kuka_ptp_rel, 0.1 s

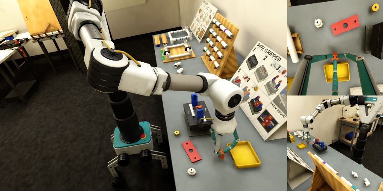R joints 52 74 -81 90 78 -62 -32, 464 -563 53, 0 0 -100, 63 77 0, 11, tips 0 -14 199, 11 7 199, -8 4 199. Torso joints 469. Base. Camera 251 -1018 740, -7 80 -59, 98 -6 -19

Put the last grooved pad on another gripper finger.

PTP_REL {A1 0.85, A2 1.42, A3 0.99, A4 3.09, A5 -0.01, A6 -1.96, A7 3.52}
GRIP(0.0)
